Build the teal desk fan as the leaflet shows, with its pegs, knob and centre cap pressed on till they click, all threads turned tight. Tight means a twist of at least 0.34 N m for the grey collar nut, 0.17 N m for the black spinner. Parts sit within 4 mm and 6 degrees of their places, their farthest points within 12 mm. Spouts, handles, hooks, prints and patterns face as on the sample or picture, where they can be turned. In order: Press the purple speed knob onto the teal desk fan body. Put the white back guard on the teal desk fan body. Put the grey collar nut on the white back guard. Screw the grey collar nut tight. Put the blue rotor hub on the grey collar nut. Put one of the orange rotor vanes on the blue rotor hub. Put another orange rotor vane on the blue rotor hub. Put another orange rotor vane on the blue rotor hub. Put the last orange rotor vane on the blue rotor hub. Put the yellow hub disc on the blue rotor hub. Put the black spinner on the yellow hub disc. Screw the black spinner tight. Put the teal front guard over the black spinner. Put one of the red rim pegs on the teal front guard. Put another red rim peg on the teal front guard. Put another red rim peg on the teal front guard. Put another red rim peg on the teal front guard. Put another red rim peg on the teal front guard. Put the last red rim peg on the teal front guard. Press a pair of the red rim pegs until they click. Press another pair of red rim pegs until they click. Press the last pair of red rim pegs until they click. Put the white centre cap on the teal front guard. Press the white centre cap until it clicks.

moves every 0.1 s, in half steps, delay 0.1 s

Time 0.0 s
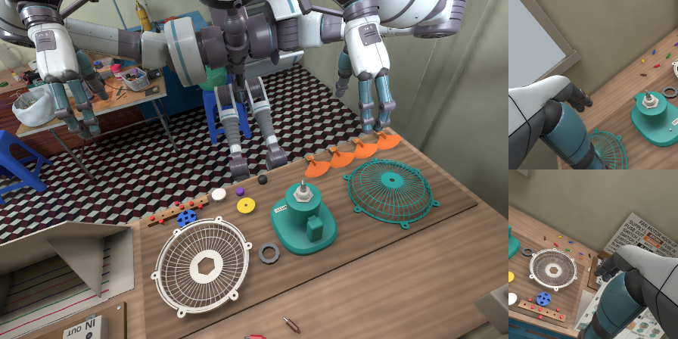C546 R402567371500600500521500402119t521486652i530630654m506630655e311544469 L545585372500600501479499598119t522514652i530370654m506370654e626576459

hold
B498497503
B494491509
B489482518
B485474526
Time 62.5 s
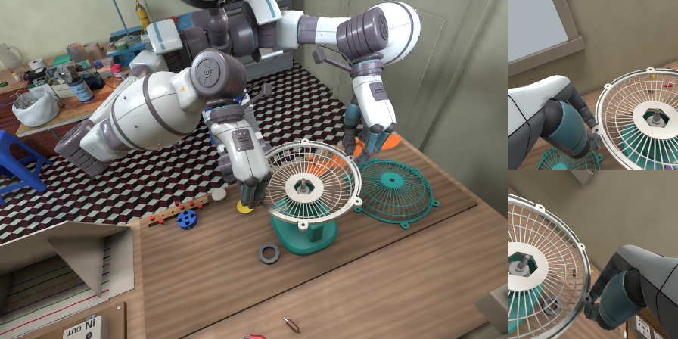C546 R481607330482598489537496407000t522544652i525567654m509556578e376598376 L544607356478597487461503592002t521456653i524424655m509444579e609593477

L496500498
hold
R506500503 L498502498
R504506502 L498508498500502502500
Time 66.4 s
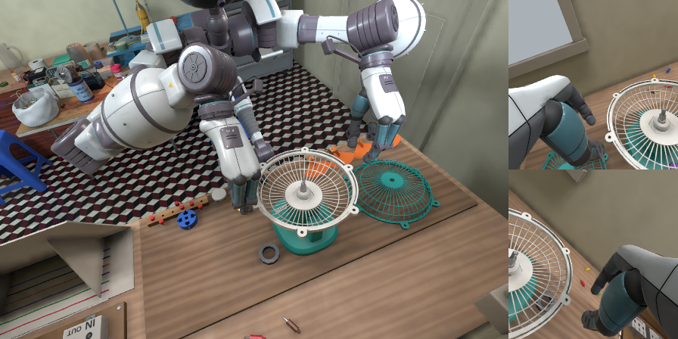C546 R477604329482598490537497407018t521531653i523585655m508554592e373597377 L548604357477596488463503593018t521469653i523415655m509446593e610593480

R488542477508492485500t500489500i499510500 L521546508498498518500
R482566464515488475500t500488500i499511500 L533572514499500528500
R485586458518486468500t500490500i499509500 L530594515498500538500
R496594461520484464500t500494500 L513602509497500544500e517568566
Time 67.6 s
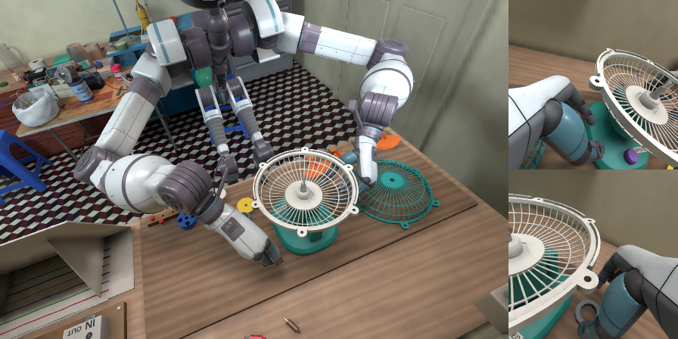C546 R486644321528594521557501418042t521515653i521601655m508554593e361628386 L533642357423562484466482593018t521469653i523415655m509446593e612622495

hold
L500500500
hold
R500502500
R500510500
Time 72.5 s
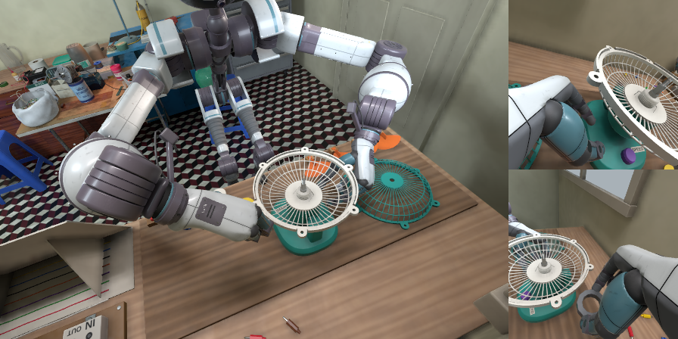C546 R481607316512594531593500464028t521524653i522590654m508555579e379607376 L532643356422561483466482593018t521469653i523415655m509446593e612623495

R584480564500446502500
R593500573500450502500
R592500575500452502500e591484498
R590504576500454502500
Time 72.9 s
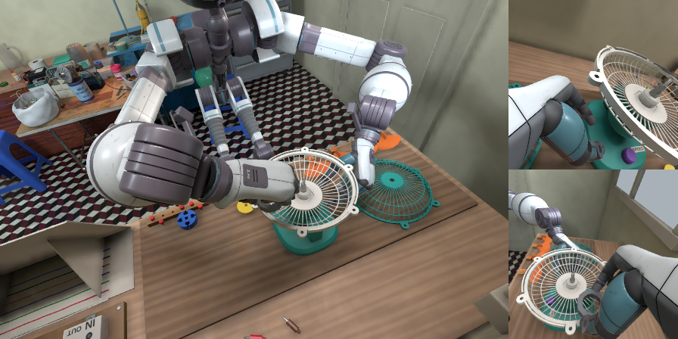C546 R495600328499594533600500502028t521524653i522590654m508555579e399602373 L532643356422561484466482592018t521469653i523415655m509446593e612623495

R585510572500456502500
R563532553502468502500
R537554530502482502500
R513562509
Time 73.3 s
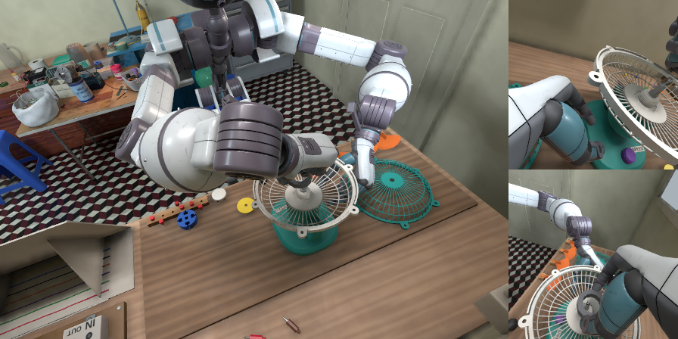C546 R511603341488595530595502531028t521524653i522590654m508555579e416600374 L532643357422561483466482593018t521469653i523415655m509446593e612623495

R502550500500498498500
R500528500
hold
hold
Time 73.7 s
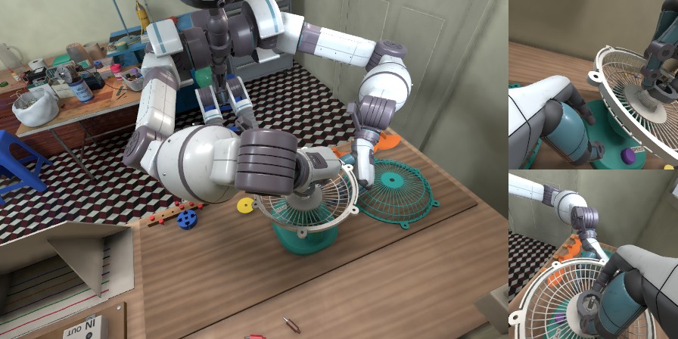C546 R512613342487594531594501534028t521524653i522590654m508555579e416606375 L532643356422561484466482593018t521469653i523415655m509446593e612623495

hold
hold
hold
L490506497
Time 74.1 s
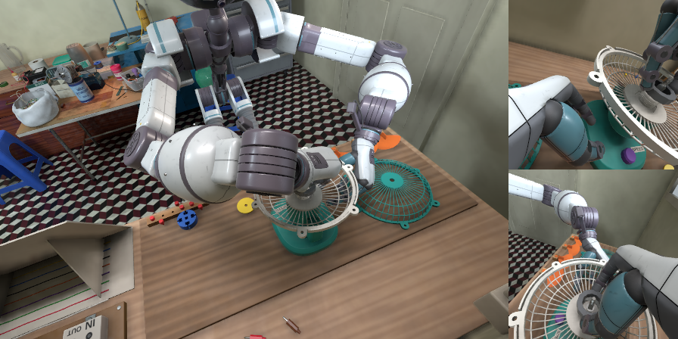C546 R513613343488594530594501534028t521524653i522590654m508555579e416607375 L532643357422561483466482593018t521469653i523415655m509446593e612623495

R500500500 L480514496e497502492
L475520493
L479520494
L489522495
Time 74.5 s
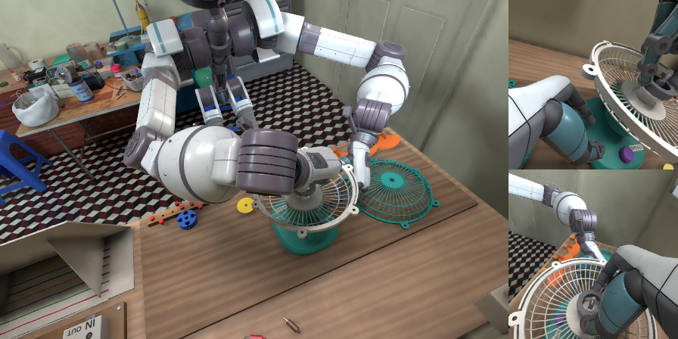C546 R513613342488594530594501534028t521524653i522590654m508555579e416607375 L529645356422561483466482593018t521469653i523415655m509446593e611624493

Rt500512498i502489498m500501499 L496522498
R500500500 L502520498
L502524500
L502524500i498498500
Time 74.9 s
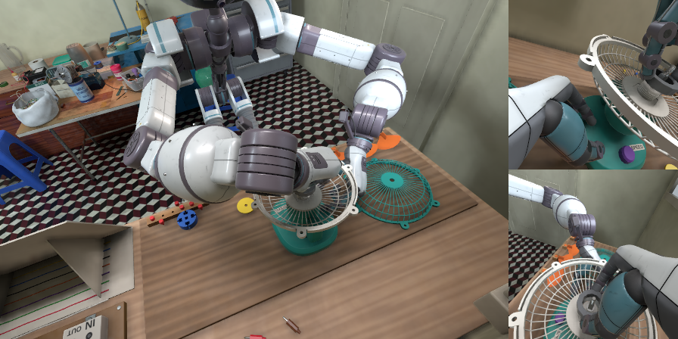C546 R513613343488594530594501534028t521524653i522590654m508556578e416607375 L528648355422561483466483593017t521469653i524417655m509446593e610625492

Li497496500
hold
Li496494501
hold
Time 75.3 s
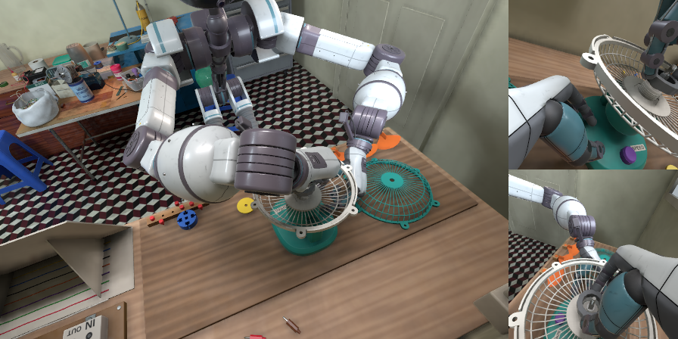C546 R512613343488594530594501534028t521524653i523590654m508556578e416607375 L528648354422560482467484593017t521469653i524418654m509446593e610626493

R500504498 Li495493501
R498512496498500498500 Li495493501
R499518494 Li495492501
R501518494498500498500
R502516496 Li495491501
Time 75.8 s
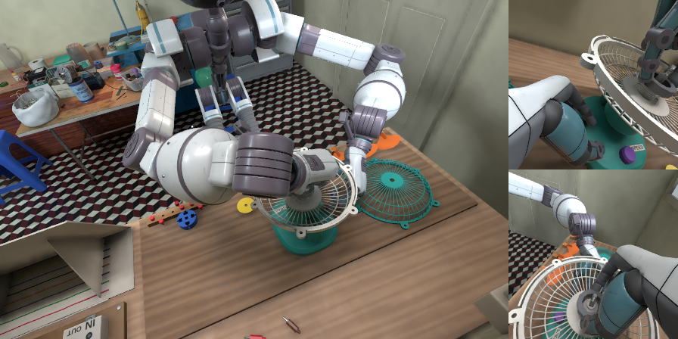C546 R512615342489595529594501534028t521524653i523590654m508556578e415608375 L528648355422560482467485593017t521469653i523418654m509446593e610626493

R502518498
R502516498 Li494490501
hold
Li494489501
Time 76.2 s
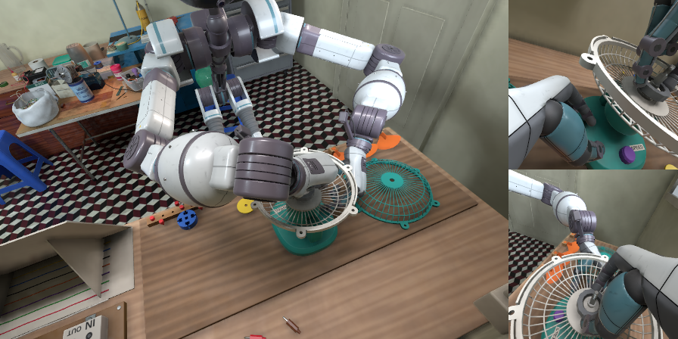C546 R512617342489595529594500534028t521524653i522590654m508556578e414610375 L528648355422560482467485593017t521469653i523417654m509446593e610626493

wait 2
R500506496500520500500e468508498 Li494488501
R498506496500542500500
R494508495500570500500
R494508495500588500500 Li494487501
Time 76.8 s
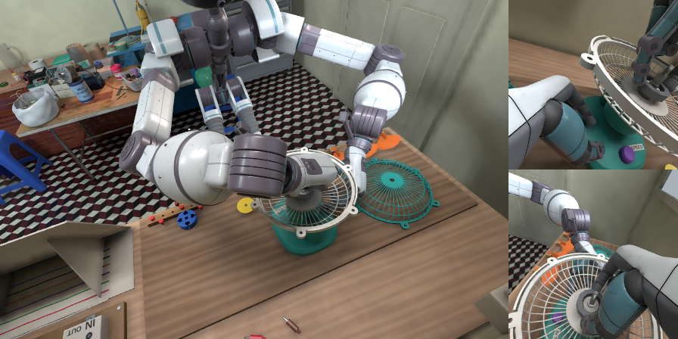C546 R512617342493595530598501522028t521524653i523590654m508556578e409611375 L528648355422560482467485593017t521469653i523417654m509446593e610626493

R492506497500598498500e384526509
R492506499500600498500e396518511 Li494487501
R492508499500598498500t502511499e430532514
R494508501500598498500e458530512 Li494486501
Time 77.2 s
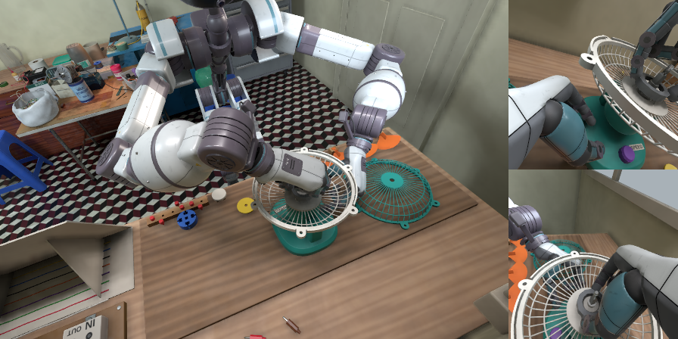C546 R511617342511595529592502460028t520525653i523591654m508556578e389616376 L528648355422560482467485593018t521469653i523416655m509446593e610626493

R496506502498598498500
R496506504498598500500
R498506504498598500500
R500506504500598502500e540474488 Li494486501
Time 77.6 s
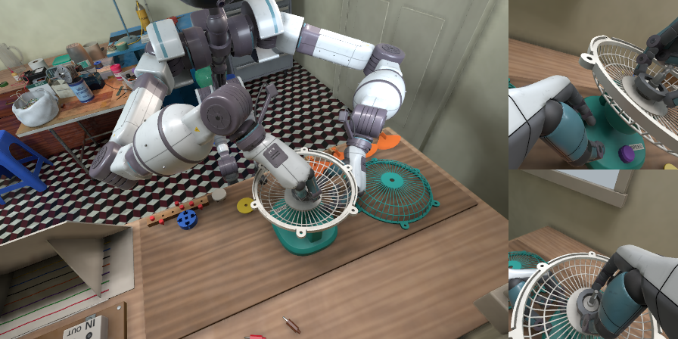C546 R511617343527595516548501412028t522525653i523591654m508556578e384619378 L528648355422560482467485593018t521469653i523416655m509446593e610626493

R500506504500600502500e560468486
R501506506500600502500e578450484 Li494485501
R502506504500592502500e574430484
R504504502500576504500e562416487 Li494485500
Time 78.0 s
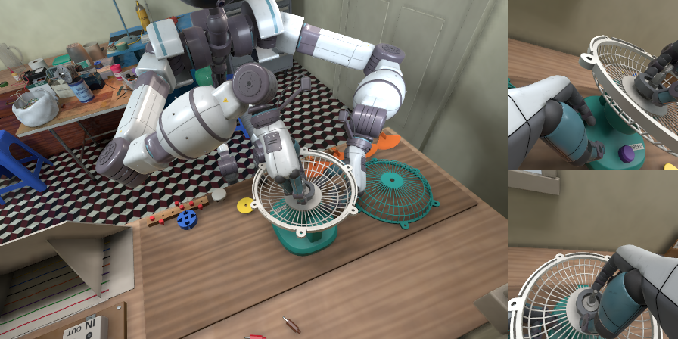C546 R510618343532595496482502402028t523525653i523591654m508556578e394614375 L528648355422560482467485593018t521469653i523416655m509446593e610626493

R504504502500562504500e547390489
R504506502500556504500e541362494 Li494484500
R502506500502560504500e546340503
R504504498502564502500e557338516
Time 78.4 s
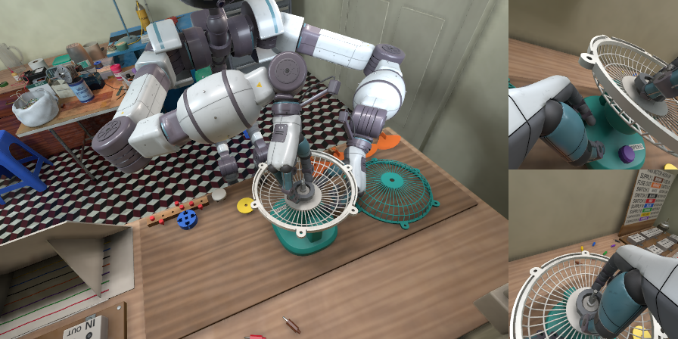C546 R510618344526595482440501420028t523525653i523590654m508556578e403593373 L527648355422560482467485593018t521469653i523416654m509446593e610626493

R504504498502566502500e568358524
R502504498502562502500e569386530 L504524498506498499500
R502506498502554502500e563422527 Le502508498
R502504496502532502500 Li493485502
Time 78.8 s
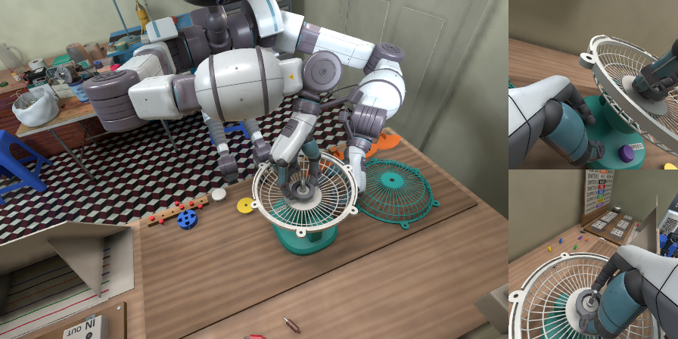C546 R511618344515595473411501454029t523523653i523589654m508556578e416565377 L527648355422560482467485593018t521469653i523415654m509446593e610626493

hold
hold
R500504496500500500500
Rt499513498i500492499e502492502 L504526496
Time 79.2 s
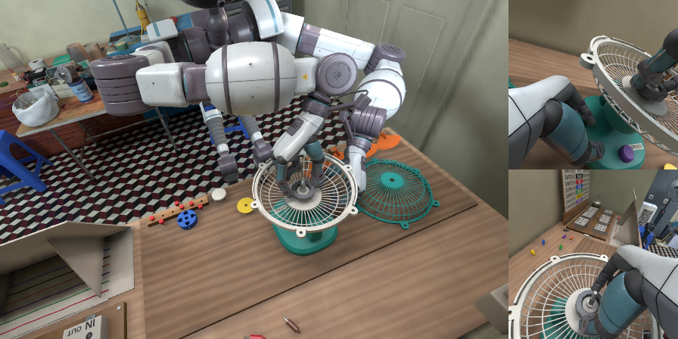C546 R511618344511595472406501467029t522522654i523588654m508556578e421560379 L528648355422560482467485593018t521469653i522415655m509446593e610626493

hold
hold
Li493483500
Rt500507499i501496499
Rt500501500i500501500e500488504
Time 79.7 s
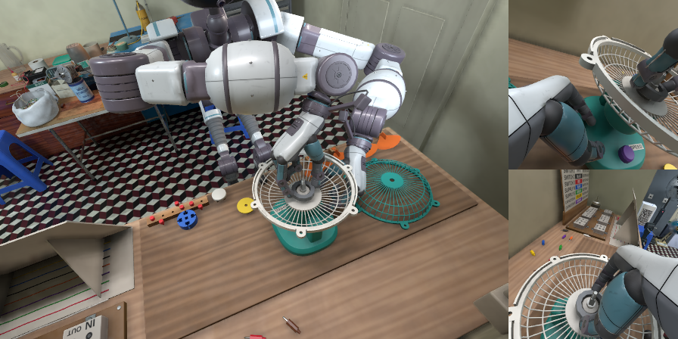C546 R511618344511595471405501467029t522522653i522588654m508556578e421559379 L528648355422560482467485593018t521469653i522416655m509446593e610626493

R500502496t500499500
R502500496e501476508 Li493483500
R502500496502492502500i500501500e501468510 Li493483500
R502500496504482502500t500500499i500502500e493456513
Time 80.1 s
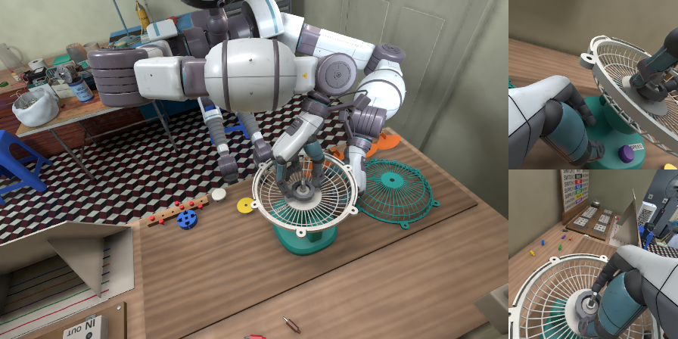C546 R510617344511595471406501467032t522519654i522589654m508556578e421556380 L528648355422560482467485593018t521469653i523415655m509446593e610626493

R502500496508466503500t500496500i499506500m500500501e475462509 Li493482500
R503498494511446505500t499493500i499509500m500499506
R503500492513424509500t499495500i499508500m500499507e432484499
R503502492515404512500t500499500m500500507e411506490
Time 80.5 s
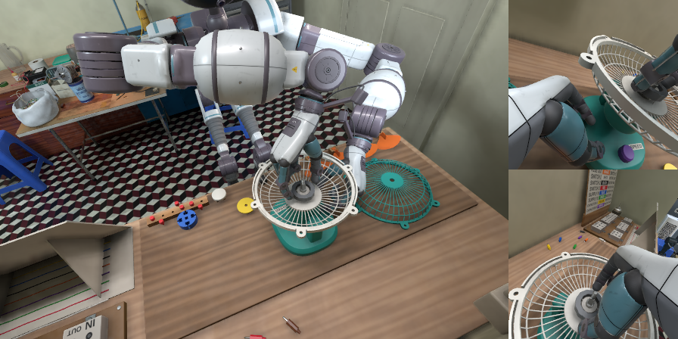C546 R511617344514597480418500443040t521515653i521596654m508555581e417549382 L527648355422560482467485593018t521469653i522414654m509446593e610626493

R503502494512390515500t500502500m500500508e401516489
R503502494510386517500i500501500m500500507
R503502494506386519500m500499506e408514498
R503504494502388518500 Li493483501
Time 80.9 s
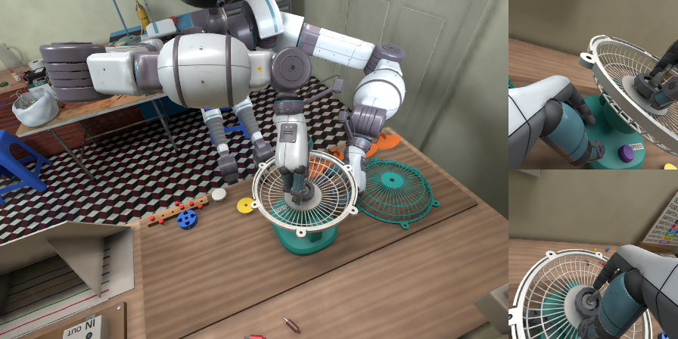C546 R511617344512599496469500405041t521516653i521599654m508555590e400551381 L527648355422560482467485593018t521469653i523415654m509446593e610626493

R503502494500392516500
R503504494499398510500e426534498
R503502492500404504500
R501502492500410500500
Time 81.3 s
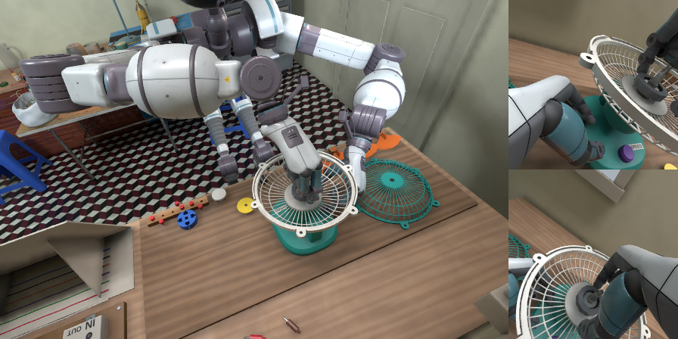C546 R511616344500600501548501412040t521516653i521600654m508554593e385555380 L527648355422560482467485593018t521469653i523415654m509446593e610626493

R501504492500416498500e452552495 Li493483501
R501504492502418496500e469554493
R503504494502420496500e485554490
R503504492502422498500
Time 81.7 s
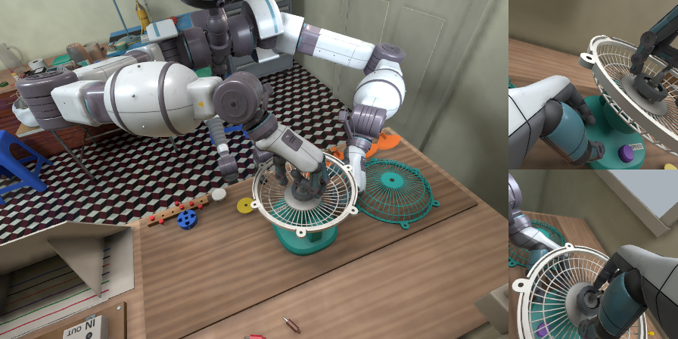C546 R510616344500600500589500454041t521516653i521600654m508554593e377564379 L527648355422560482467485593018t521469653i522415655m509446593e610626493

R503504492502420498500
R505502492504416500500
R505504492504414500500e558552482
R505506494502408500500e578542482 Li493483501
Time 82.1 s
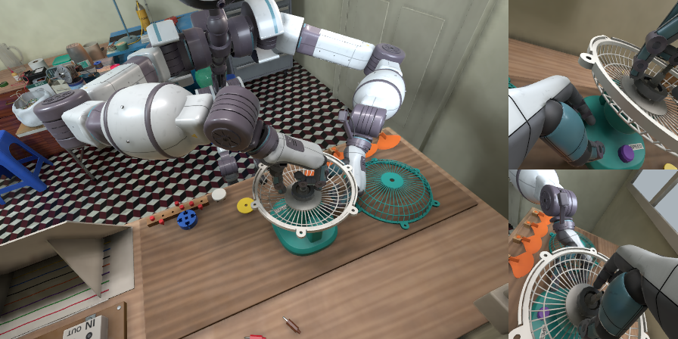C546 R510616343500600500600500508040t521516653i521600654m508554593e380576376 L527648355422560482467485593018t521469653i522415655m509446593e611626493

R505506494502400500500
R507512495502392502500e622528489
R509510493502388504500e641510497
R510510499502400504500e630490504
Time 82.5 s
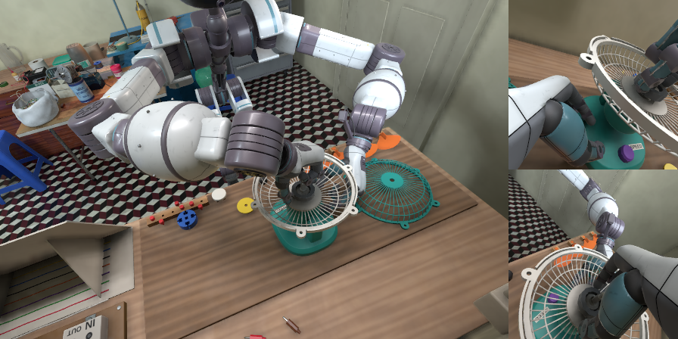C546 R510616343502600500572499570040t521516653i521600654m508554593e397583374 L528648355422560482467485593018t521469653i522415655m509446593e610626493

R510508505502420504500e604484509
R506506505502450504500e568488507
R502504500502476504500
hold
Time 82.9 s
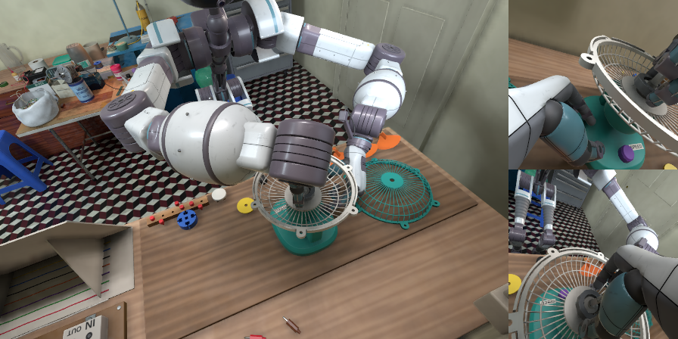C546 R512617344502600501531499595040t521516653i521600654m508554593e417581375 L528648355422560482467485593018t521469653i522415655m509446593e610626493

R501504494500500502500
hold
R502506496t500502500i500498500
R505508494500498502500t500505500i500495500
